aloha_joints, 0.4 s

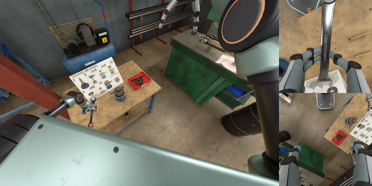R joints 113 -19 4 8 -115 -69, 622 -28 674, 0 0 -100, 0 100 0, 126, tips 0 -75 146, 12 74 147, -12 74 147. L joints -21 51 93 52 -70 -64, 321 492 100, 1 -4 -100, -41 91 -4, 19, tips 0 17 144, 12 -18 146, -12 -19 146. Torso joints 929. Base. Camera 122 20 857, 53 13 -84, 24 -97 0
[-0.374, 0.893, 1.621, 0.913, -1.214, -1.122, 0.15, 0.000, 0.017, 0.144, 0.012, -0.018, 0.146, -0.012, -0.019, 0.146, 1.965, -0.331, 0.070, 0.138, -2.012, -1.205, 1.00, 0.000, -0.075, 0.146, 0.012, 0.074, 0.147, -0.012, 0.074, 0.147, 0.929, 0.000, 0.000, 0.000]

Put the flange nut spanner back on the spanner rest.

[-0.412, 0.965, 1.300, 1.130, -1.001, -1.124, 0.03, 0.000, -0.008, 0.131, 0.012, 0.006, 0.135, -0.012, 0.006, 0.135, 1.969, -0.330, 0.063, 0.139, -2.009, -1.206, 1.00, 0.000, -0.075, 0.146, 0.012, 0.074, 0.147, -0.012, 0.074, 0.147, 0.929, 0.000, 0.000, 0.000]
